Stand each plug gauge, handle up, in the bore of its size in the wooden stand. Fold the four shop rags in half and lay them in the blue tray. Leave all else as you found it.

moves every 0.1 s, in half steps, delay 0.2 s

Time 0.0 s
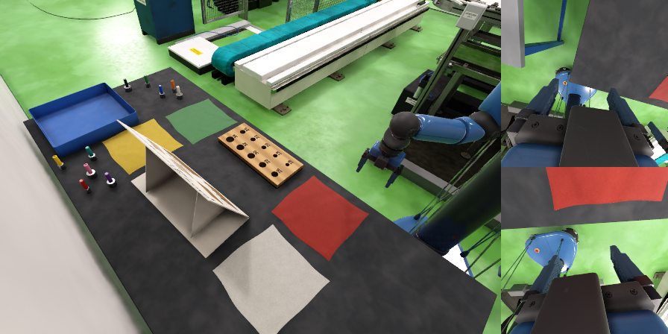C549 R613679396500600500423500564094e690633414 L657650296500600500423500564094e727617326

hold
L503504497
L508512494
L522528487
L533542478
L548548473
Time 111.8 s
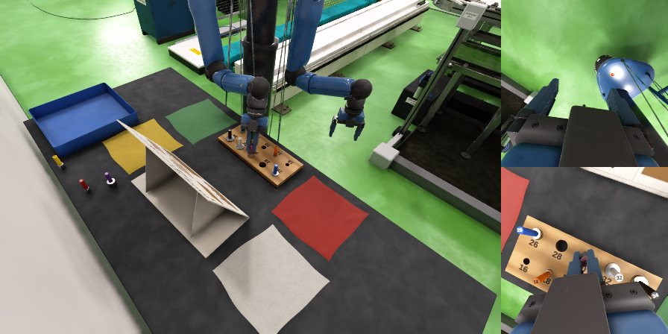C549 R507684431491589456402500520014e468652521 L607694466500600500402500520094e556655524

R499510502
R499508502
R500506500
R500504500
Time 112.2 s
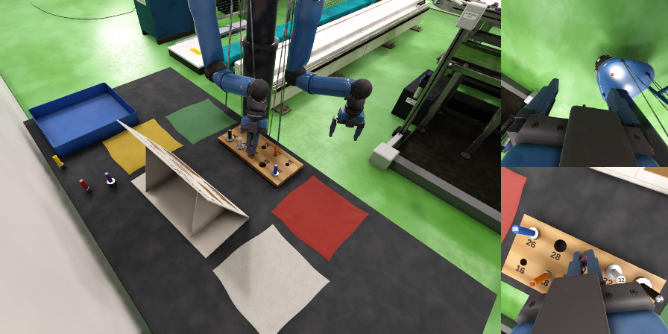C549 R507686431491589456402500520014e468653521 L607694466500600500402500520094e556655524

R500504500
R500506500
R500508500
R500510500
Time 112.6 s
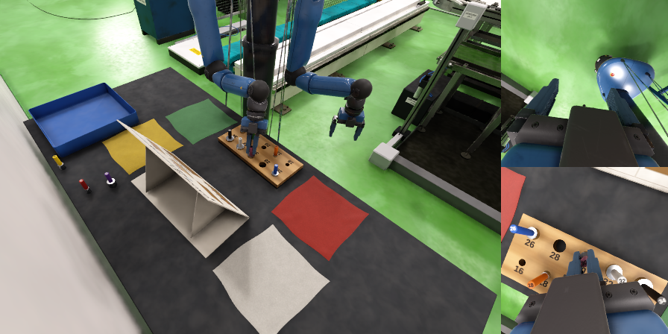C549 R507687431491589455402500520014e468653521 L607694466500600500402500520094e556655524

R500500500
hold
hold
hold
hold
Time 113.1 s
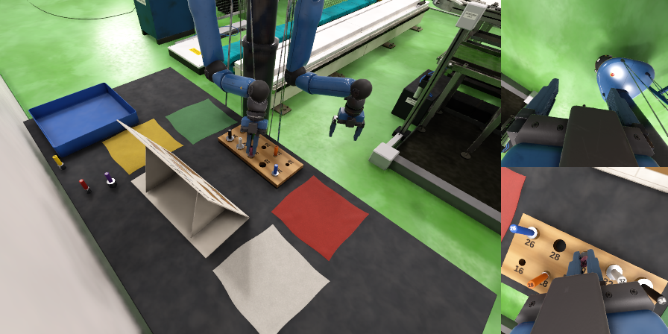C549 R507687431491589455402500520014e468653521 L607694466500600500402500520094e556655524

hold
R500500500500500500524
hold
hold
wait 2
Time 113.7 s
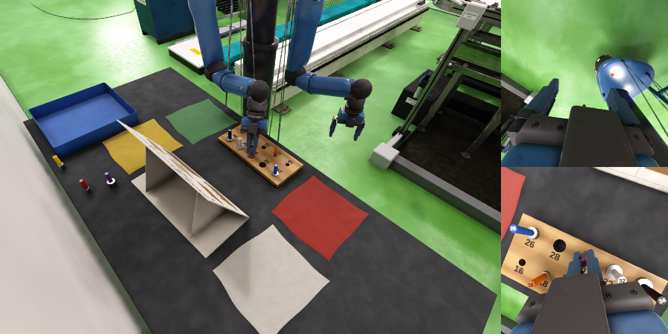C549 R507687431491589455402500520014e468653521 L607694466500600500402500520094e556655524

hold
hold
hold
R500490500
R500474500
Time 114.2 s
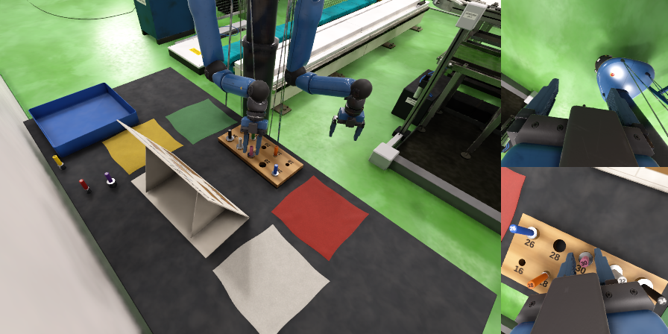C549 R507687431491589455402500520038e468653521 L607694466500600500402500520094e556655524

R500456500
R499440502
R500446500
R500474500
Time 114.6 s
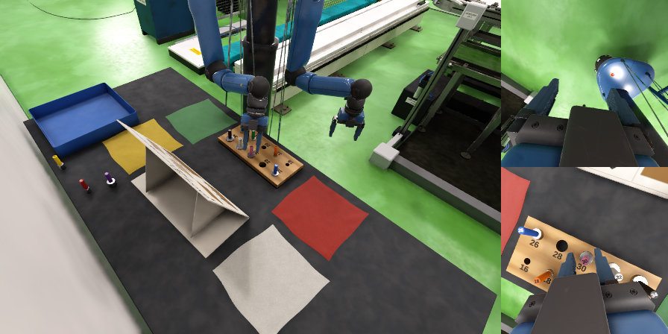C549 R507682431491589455402500520038e468652520 L607694466500600500402500520094e556655524

hold
hold
R500500500
hold
R495500502
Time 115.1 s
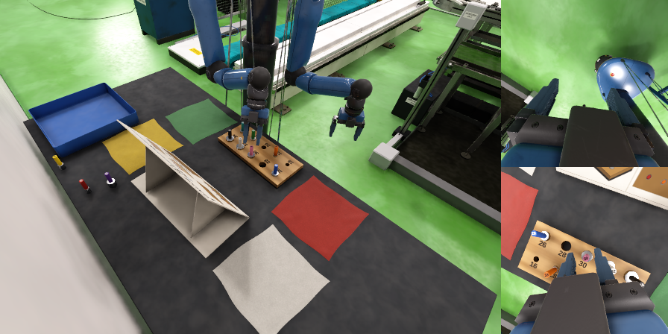C549 R507675431491589455402500520038e470652519 L607694466500600500402500520094e556655524

R485500505
R468498512
R446498521
R427498527
R414498533
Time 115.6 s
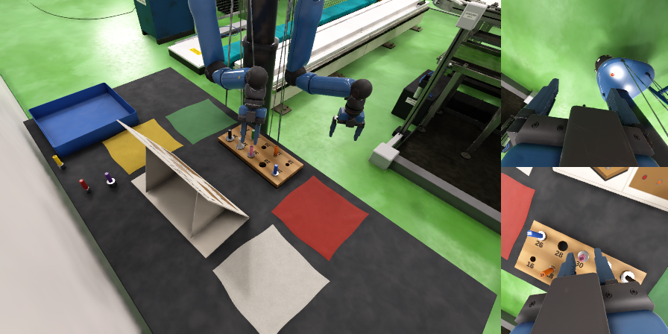C549 R503675432491589455402500520038e468652521 L607694466500600500402500520094e556655524

R409498535
R407498535500500500500
R408498533
R408498533
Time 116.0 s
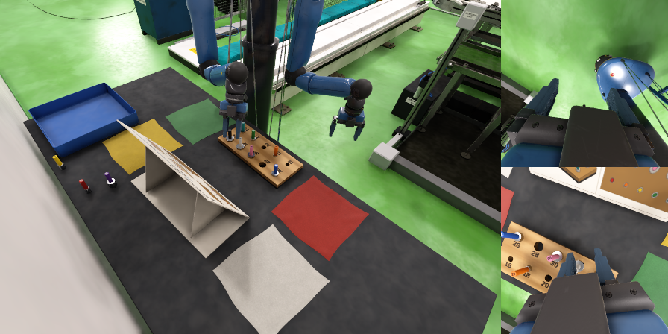C549 R485674439491589455402500520038e459655531 L607694466500600500402500520094e556655524

R408500533
R406500530499498502500
R406500526499496502500
R403500521502496501500
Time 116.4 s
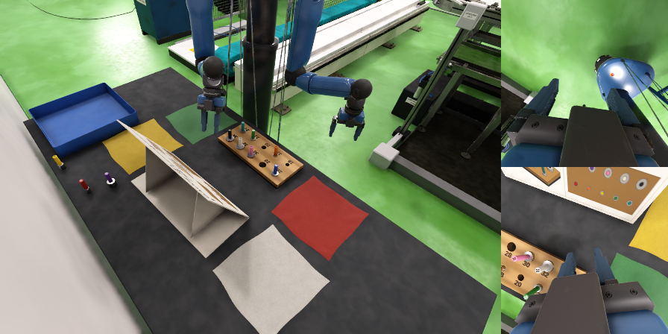C549 R467674446492589455402501520038e454655544 L607694466500600500402500520094e556655524

R402502518502494501500
R404504512499492502500
R403504510499492502500
R401502509499492502500
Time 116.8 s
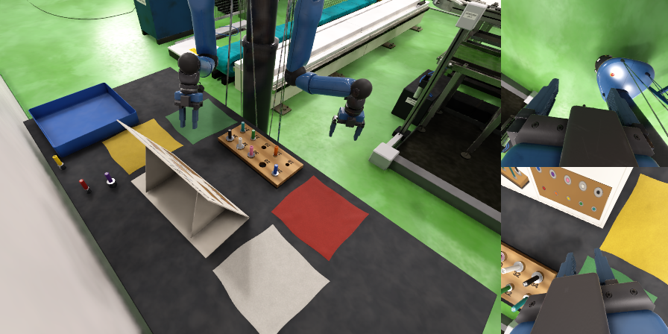C549 R443674452494589455401501515038e456655550 L607694466500600500402500520094e556655524

R402504507501492503500
R405504504502492501500
R408504495500490500500
R412504485499490502500
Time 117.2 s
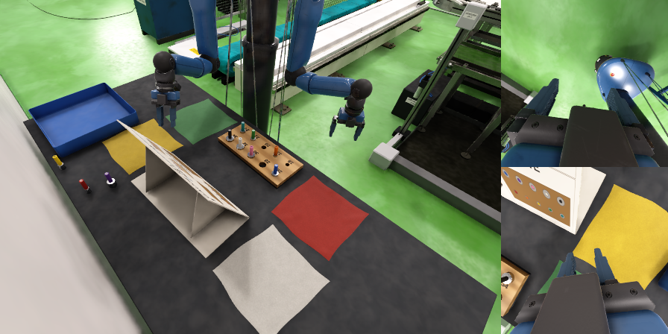C549 R424675454496589454400501509038e457655545 L607694466500600500402500520094e556655524

R417502470501492503500
R426502457502490501500
R434502442500490500500
R438500431499490502500
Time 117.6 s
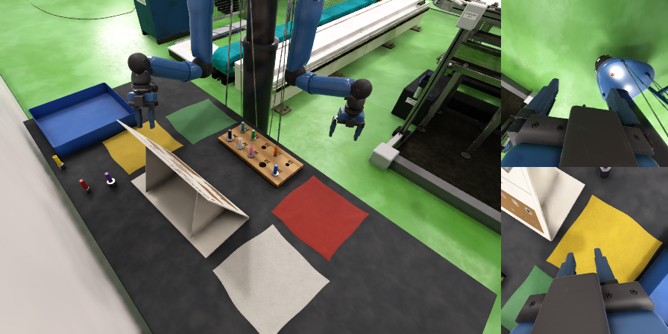C549 R402676450500589455400501501038e449655533 L607694466500600500402500520094e556655524

R442500424499490502500
R447502422500490500500
R455502418500490500500
R465500415499492502500
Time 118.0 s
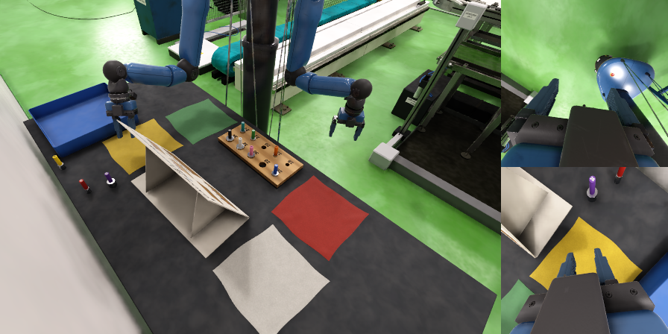C549 R388676435504589455400500492038e435651518 L607694466500600500402500520094e556655524

R479500412499494502500
R494502409
R506502411
R512502419
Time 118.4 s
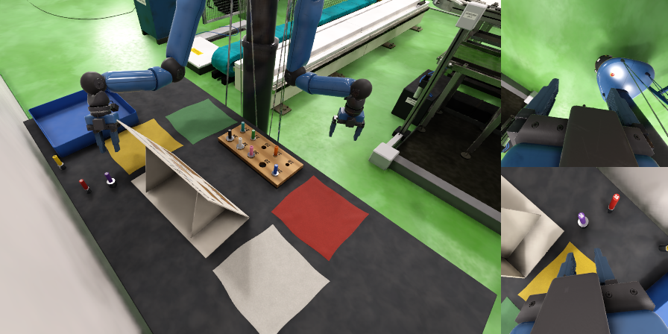C549 R380677419507589455401501486038e425642503 L607694466500600500402500520094e556655524

R512502436
R510500459
R507504479500500500500
R503512492
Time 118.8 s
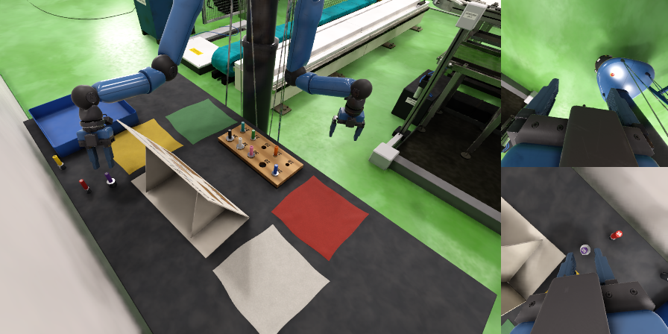C549 R381678399507589456401500485038e422634491 L607694466500600500402500520094e556655524

R501522498
R502530501
R502534501
R501534498
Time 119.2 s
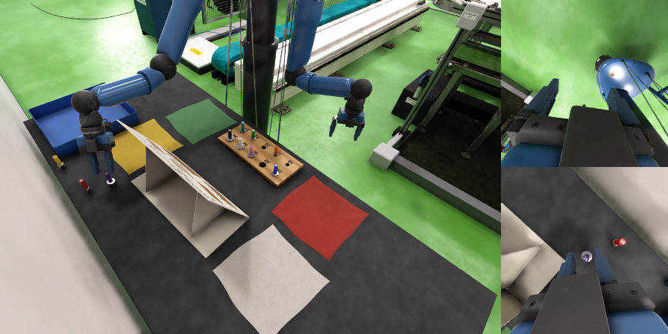C549 R382680397507589456401500485038e421632489 L607694466500600500402500520094e556655524

R500528500
R500520500
R499512502
R500506500
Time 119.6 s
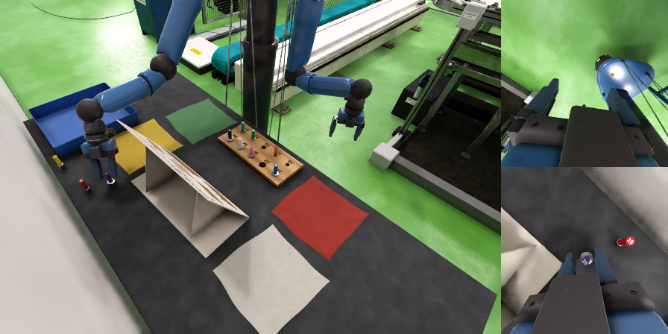C549 R382687396507589456401501485038e422633490 L607694466500600500402500520094e556655524

hold
hold
R500500500500500500462
hold
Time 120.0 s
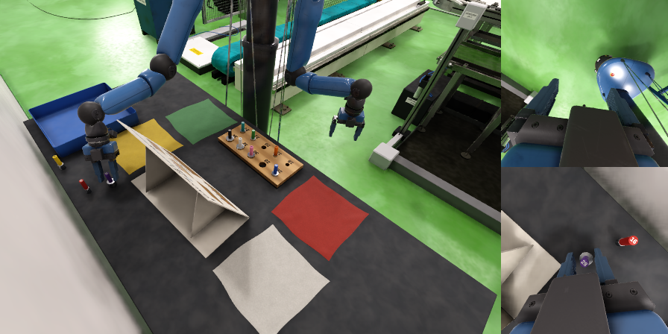C549 R382690396507589456401500485038e422633489 L607694466500600500402500520094e556655524

hold
hold
hold
R501500503
hold
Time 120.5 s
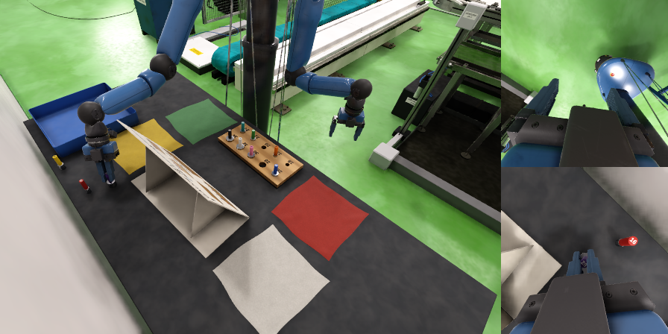C549 R382690396507589455401500485014e421632489 L607694466500600500402500520094e556655524

hold
R499490502
R501478504
R498462512
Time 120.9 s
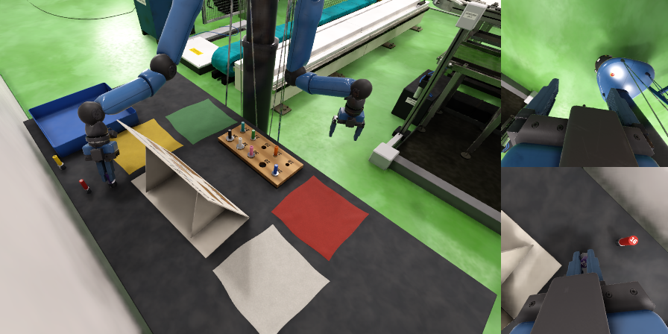C549 R382690397507589455401500485013e422633490 L607694466500600500402500520094e556655524

R495454526
R489456549
R484468573
R486476586
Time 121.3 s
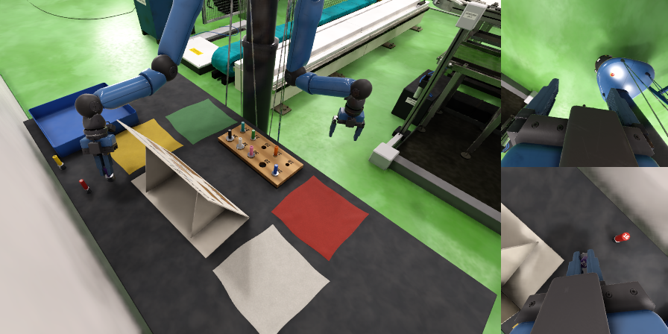C549 R381683400507589456401500485013e422635492 L607694466500600500402500520094e556655524

R491482590497500501500
R509484586500504500500
R530486583500506500500
R544486578500508500500
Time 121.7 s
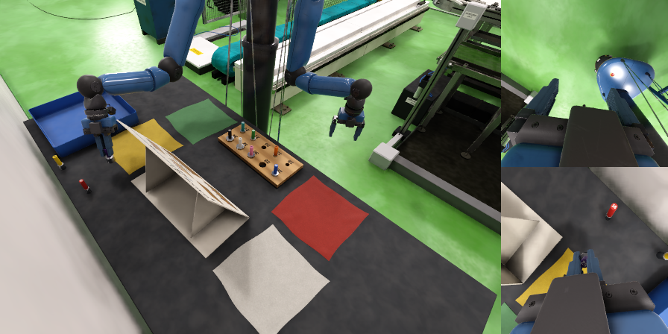C549 R379677417506589455401500485013e425643504 L607694466500600500402500520094e556655524

R553488576500508500500
R555488577500510500500
R557488578501510498500
R558488574501510498500
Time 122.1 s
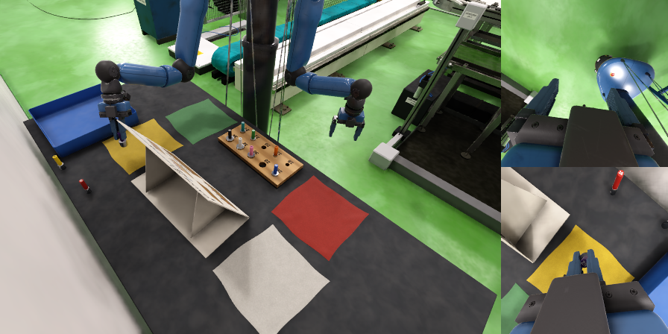C549 R387674435503589454400499491013e435650518 L607694466500600500402500520094e556655524

R560490564500510500500
R571492545500508500500
R581492523501506498500
R588492504501506498500
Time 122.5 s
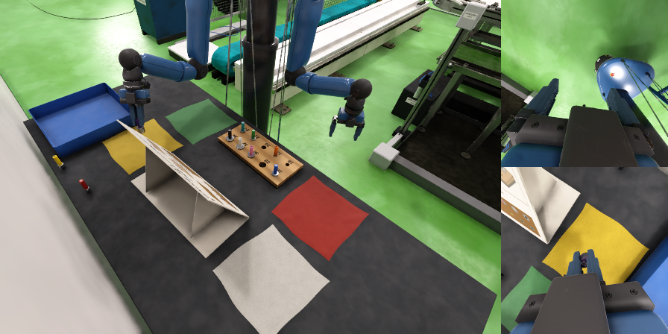C549 R400671451500589454400499499013e447655532 L607694466500600500402500520094e556655524

R592494493500504500500
R596494488500504500500
R596492488501504498500
R596492488499504497500
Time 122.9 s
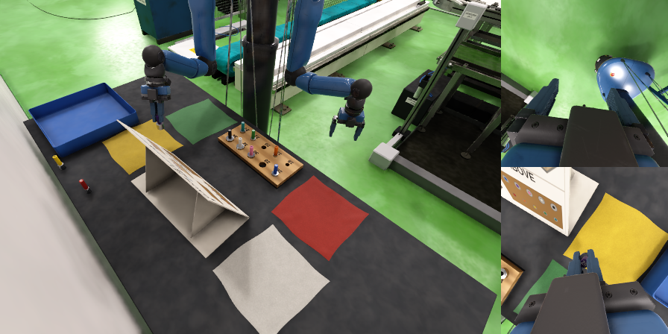C549 R419670454497589455400499504013e455655541 L607694466500600500402500520094e556655524

R594494487498504499500
R594494487500504500500
R595494485501504498500
R593494478499504497500
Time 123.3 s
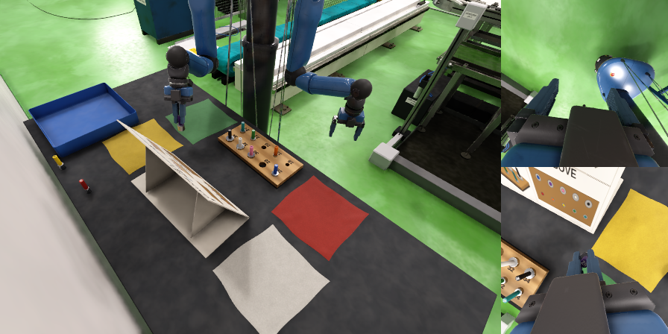C549 R440668451496589455400499508013e456655546 L607694466500600500402500520094e556655524

R590496473
R589498464501502498500
R587500459
R587500459500502500500
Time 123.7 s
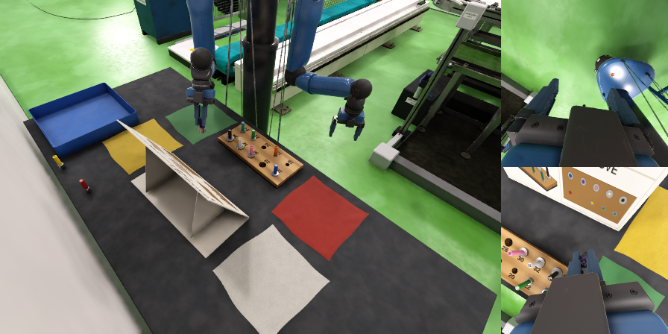C549 R461667446495589454401500511013e454656542 L607694466500600500402500520094e556655524

R587498459
R585498458
R585498458
R587498459
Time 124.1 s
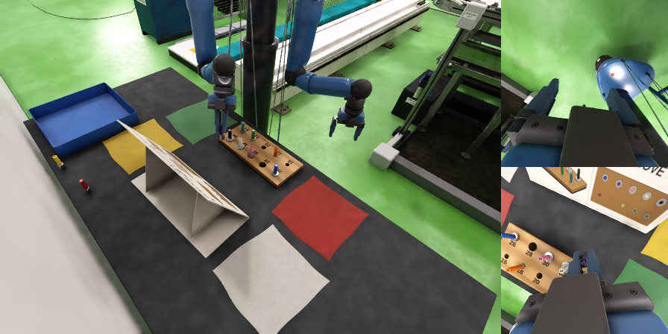C549 R478668439493589455401499513013e459655529 L607694466500600500402500520094e556655524

R587498459501502498500
R584500460
R579500463
R567498467498500499500
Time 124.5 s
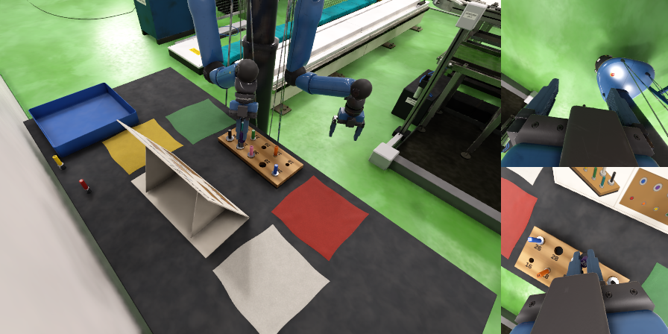C549 R500668428493589455401499514013e468651516 L607694466500600500402500520094e556655524

R554496475
R538498484
R520502490
R508526496
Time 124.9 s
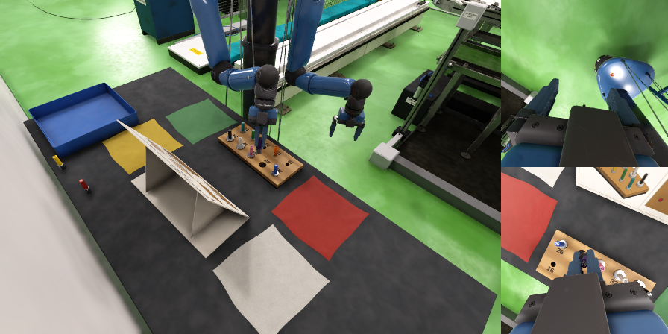C549 R515668421493589455401500514013e477647508 L607694466500600500402500520094e556655524

R503550499
R500554500
R499542502
R499524502
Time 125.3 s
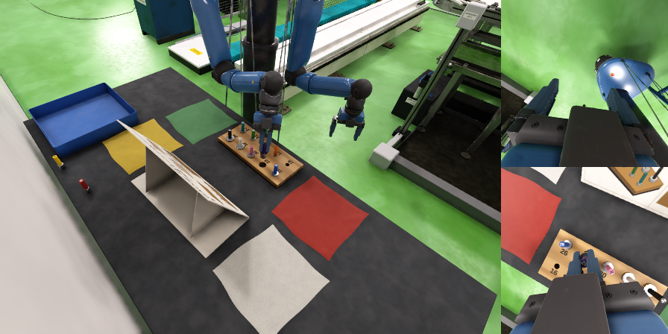C549 R518674419493589455401500514013e478646508 L607694466500600500402500520094e556655524

hold
hold
hold
R498500499
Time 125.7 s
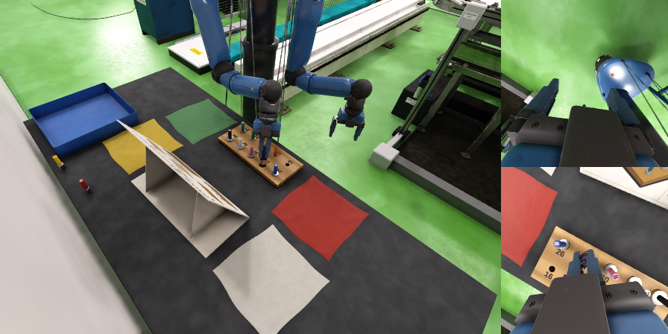C549 R518680419494589455401500514013e477647509 L607694466500600500402500520094e556655524

R498504499
R500508500
R499510502
R499510502
R500510500
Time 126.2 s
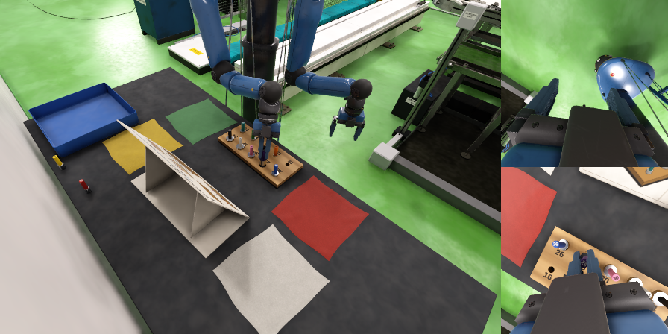C549 R518681419494589455401500514013e477647509 L607694466500600500402500520094e556655524

R500508500
R500504500
R499504502
R499506502
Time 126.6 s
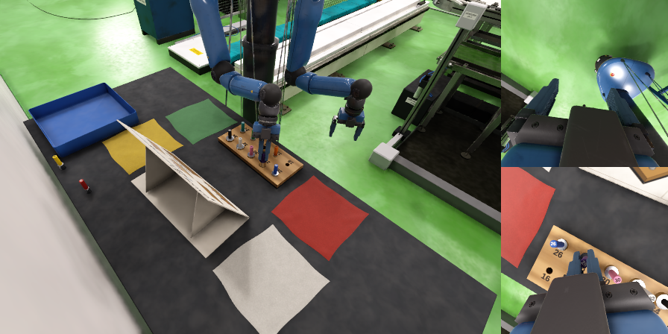C549 R518683419493589455401500514013e476647510 L607694466500600500402500520094e556655524

R500510500
R500510500
R499510502
R499508502
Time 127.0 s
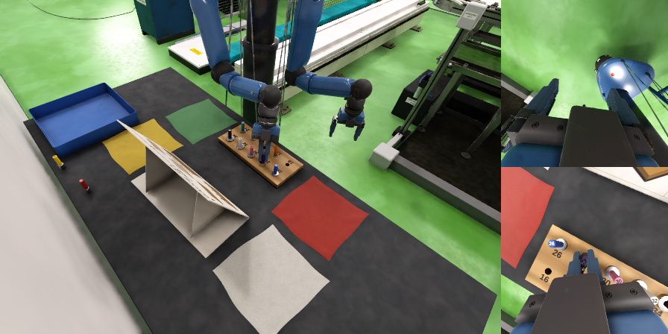C549 R518685419494589455401500514013e476648510 L607694466500600500402500520094e556655524

R500506500
R500504500
R500504500
R500506500
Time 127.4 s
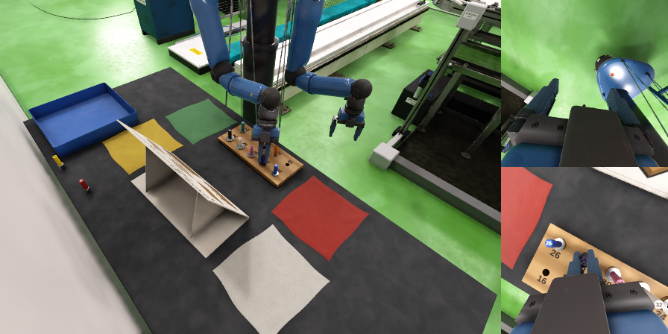C549 R518687419494589455401500514013e476648510 L607694466500600500402500520094e556655524

R500498500
hold
hold
hold
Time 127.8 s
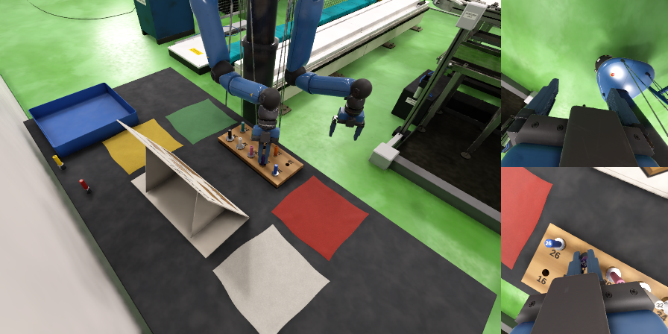C549 R518687419494589455401500514013e476648510 L607694466500600500402500520094e556655524

hold
hold
R499500502500500500525
hold
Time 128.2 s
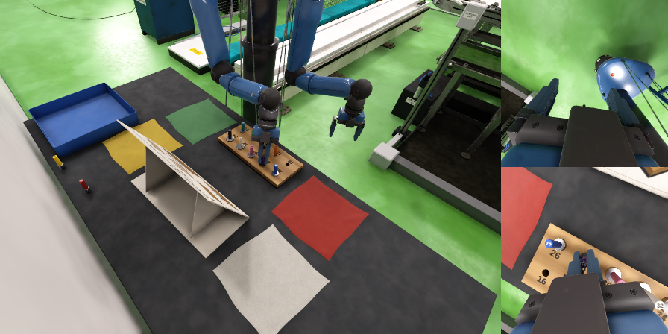C549 R518687419494589455401500514013e476648510 L607694466500600500402500520094e556655524

hold
hold
hold
hold
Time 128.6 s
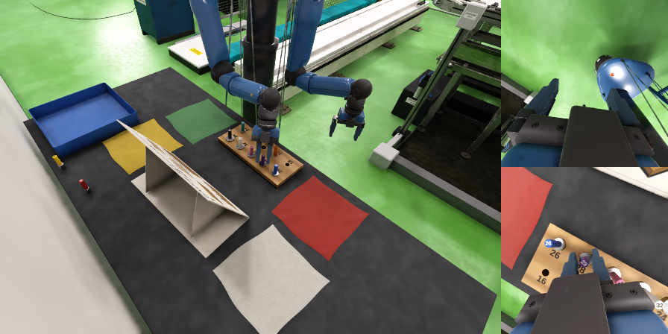C549 R518687419494589455401500514036e476648510 L607694466500600500402500520094e556655524

R500496500
R500480500
R500462500
R500446500
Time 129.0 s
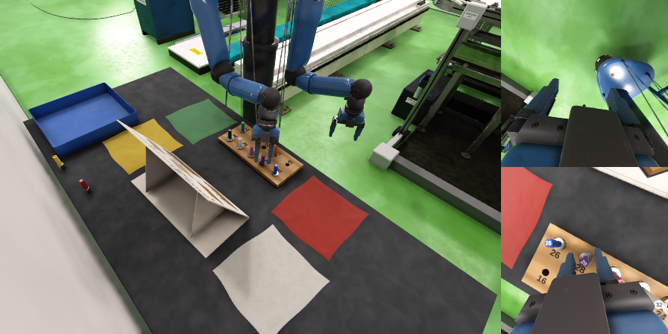C549 R518687419494589455401500514038e476648510 L607694466500600500402500520094e556655524

R500440500
R500462500
R500488500
hold
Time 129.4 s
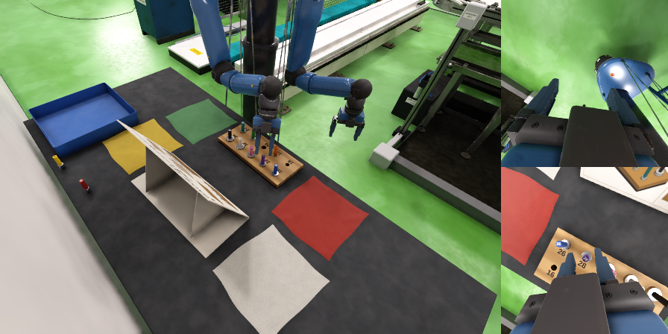C549 R518675419494589455401500514038e477647509 L607694466500600500402500520094e556655524

hold
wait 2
R492498504500502500500
R480498510
R457500519500504500500
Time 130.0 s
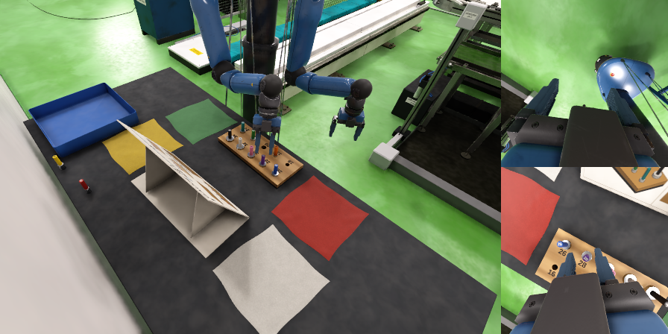C549 R518675419494589455401500514038e477647508 L607694466500600500402500520094e556655524

R439498527500504500497
R424498534500506500500
R414498537500506500500
R412498539500506500500
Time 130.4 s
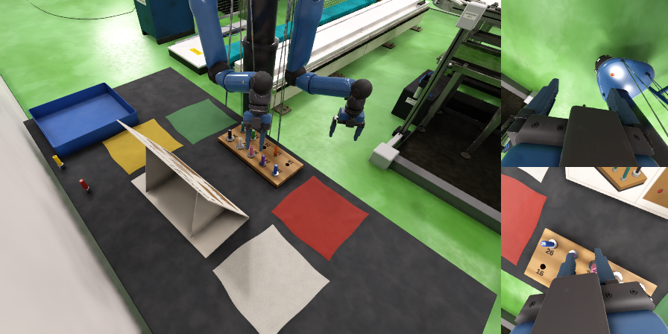C549 R507674424493589455401500517038e472650513 L607694466500600500402500520094e556655524

R411498540501508503500
R411500540501508503500
R412500539500506500500
R410498538500506500500
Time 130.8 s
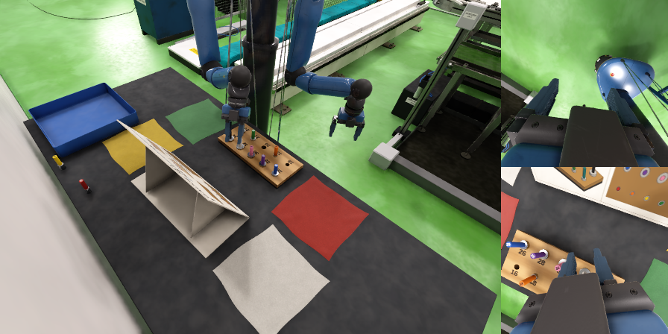C549 R487674433490589456402500522035e463654524 L607694466500600500402500520094e556655524

R411498536499508502497
R411500534499510502500
R408500531501510503500
R408498526502510501500
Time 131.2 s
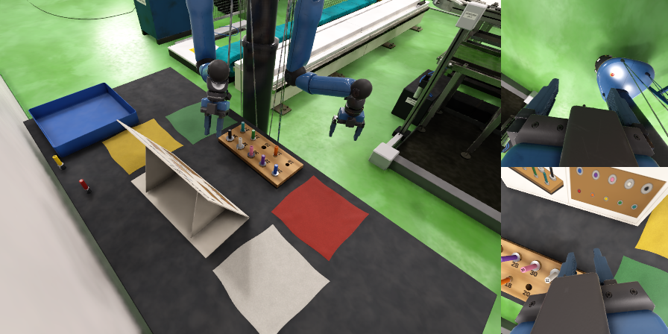C549 R467674441488589456404500527035e456655536 L607694466500600500402500520094e556655524

R406500519500512500500
R405502515499514502500
R404500514499514502500
R402500512499514502500
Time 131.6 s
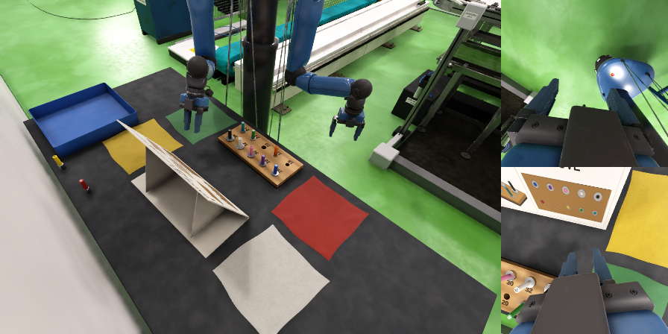C549 R449674446485589457406501534032e455655543 L607694466500600500402500520094e556655524

R402502512501514503500
R402502512502514501500
R403500510500514500500
R404500508499516502500
